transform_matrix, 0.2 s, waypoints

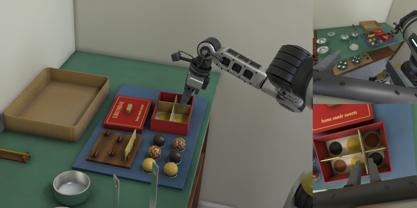R -43 -629 66, 20 -23 -95, -78 -63 -1, 18. L 271 91 385, 6 -91 -41, -100 -3 -8, 110. Base. Camera 941 270 878, -59 -61 -53, -74 67 5
right matrix: 0.600 -0.776 0.195 -0.043 -0.742 -0.631 -0.228 -0.629 0.300 -0.008 -0.954 0.066; gripper: 0.018
left matrix: -0.062 -0.996 0.060 0.271 -0.413 -0.029 -0.910 0.091 0.909 -0.082 -0.410 0.385; gripper: 0.110
base: 0.000 0.000 0.000

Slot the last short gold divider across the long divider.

right matrix: 0.686 -0.693 0.222 -0.042 -0.663 -0.721 -0.202 -0.623 0.300 -0.008 -0.954 0.089
